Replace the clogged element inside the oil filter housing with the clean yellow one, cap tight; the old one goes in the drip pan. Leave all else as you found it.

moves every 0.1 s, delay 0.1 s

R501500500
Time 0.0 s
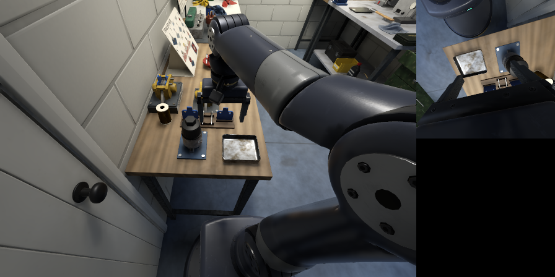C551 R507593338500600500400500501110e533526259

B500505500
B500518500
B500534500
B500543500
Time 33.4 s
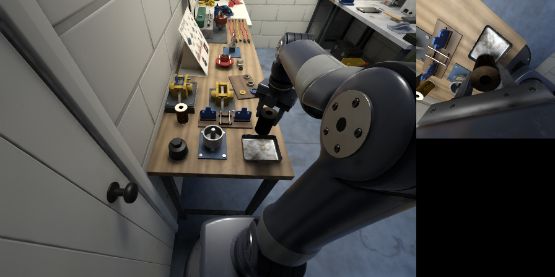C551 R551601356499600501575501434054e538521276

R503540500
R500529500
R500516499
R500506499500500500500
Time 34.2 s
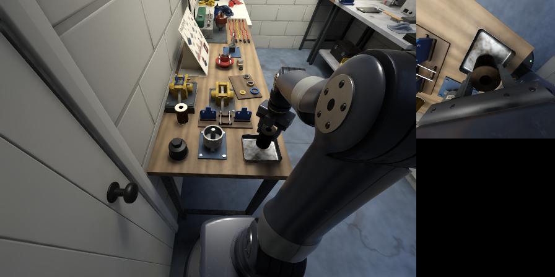C552 R556630351500600500573500432054e542532279

R500518500
R500521499
R500517499
R500510500
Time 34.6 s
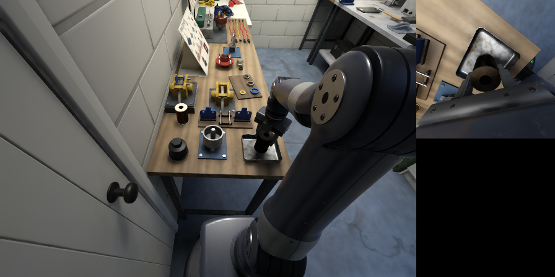C552 R556638351500600500573500432054e543533282

R500504500
R500501499
hold
hold
R501500499500500500514
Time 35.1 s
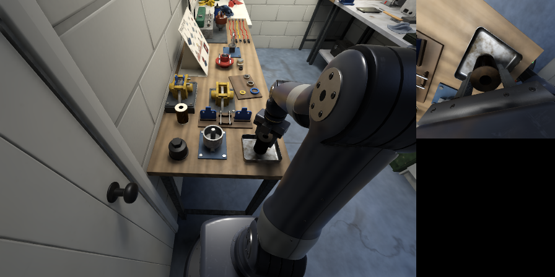C552 R556639352500600500573500432054e543533284

R501499499
hold
R500499500
hold
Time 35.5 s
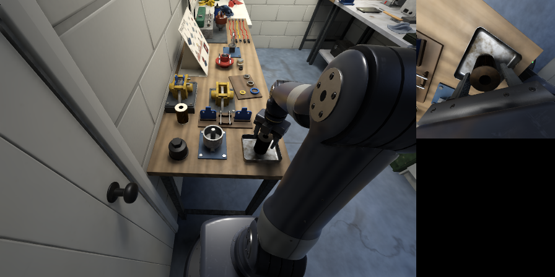C552 R556639351500600500573500432068e543533284

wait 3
R500492500500500500522
R500483500
R500470500
R497461501
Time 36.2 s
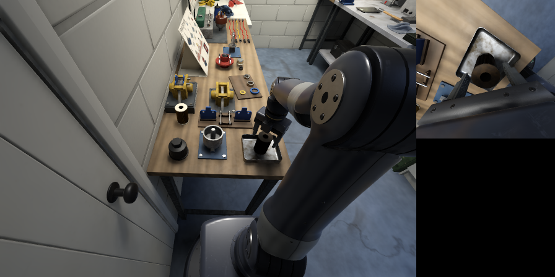C552 R556636352500600500573500432083e543533282

R482467509500498500500
R466479517500496500500
R456492522499495500500
R453500524500495500500
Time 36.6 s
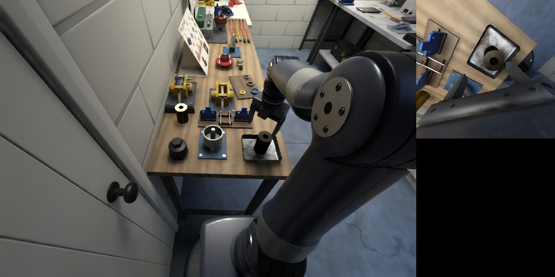C551 R546613359500600500575500434090e538522282

R451503525500495501500
R451503525500495501500
R451503525500494500500
R452503525500494500500
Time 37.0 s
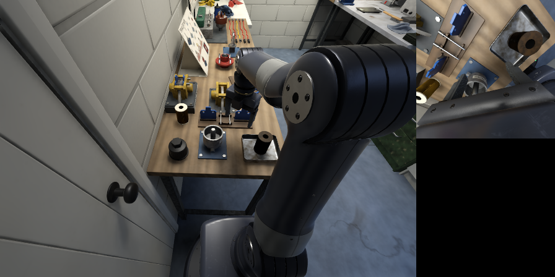C552 R527623366500600500580500440090e535535289

R452503524501495501500
R451503525501495501500
R452502524500495501500
R452502525500494501500
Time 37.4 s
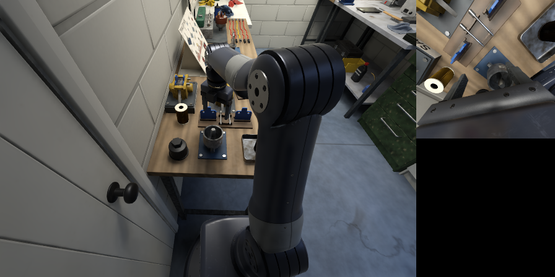C552 R506624377501600500585500447090e527540300

R453502524501494501500
R453503524501495500500
R454503523500495500500
R459502521500495501500
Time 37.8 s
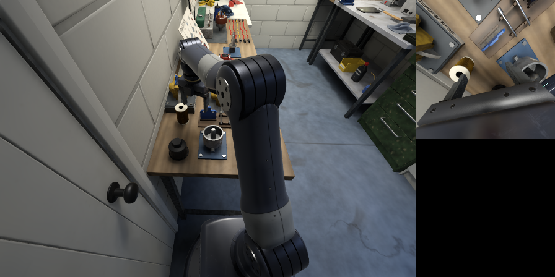C552 R485625388501600500589500454090e516550313

R469501515
R480500509501498501500
R492499504
hold
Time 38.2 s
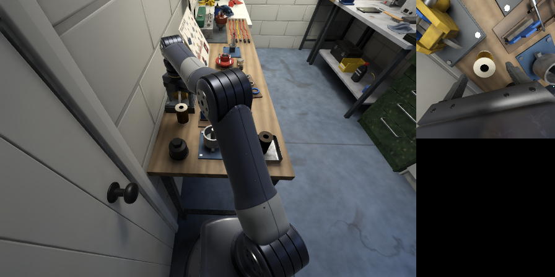C552 R471626395500600500591500459090e508560321

R501499499500500500500
hold
hold
hold
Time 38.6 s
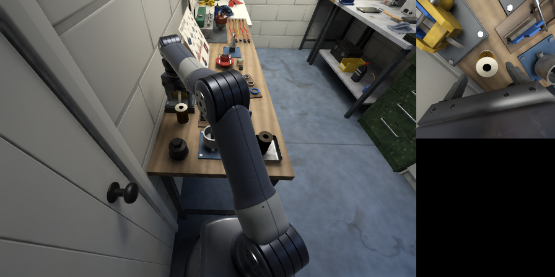C552 R470626396500600500591500459090e508561321

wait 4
R502504498500500500484
R503512497
R503522497
R502528498
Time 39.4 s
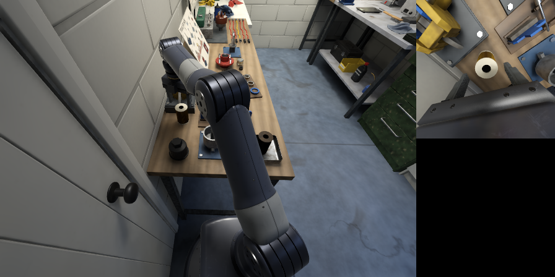C552 R470629396500600500591500459078e508561321

R501525499
R501517499
R501507499
hold
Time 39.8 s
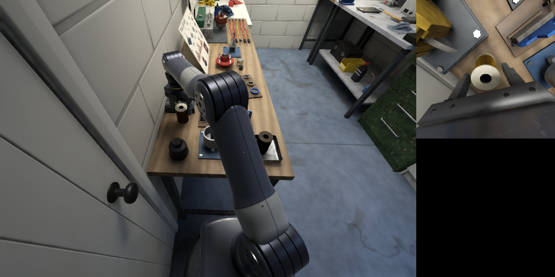C552 R470639395500600500591500459074e507562322

hold
R501499499500500500460
R501499499500500500460
R501499499500500500460
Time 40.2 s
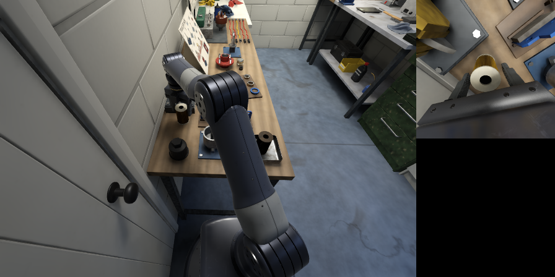C552 R470640395500600500591500459068e507562322

R501499499500500500460
R501499499500500501490
R501499499500500501490
R501495499500500500490
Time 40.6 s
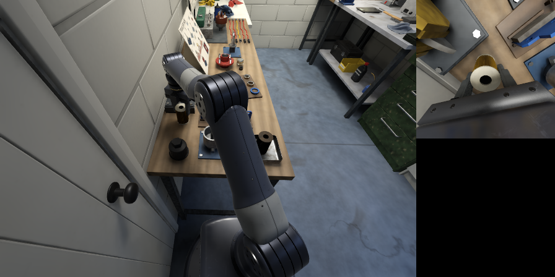C552 R470640395500600500591500459055e507562322

R501489499
R501477499
R501464499
R501454499
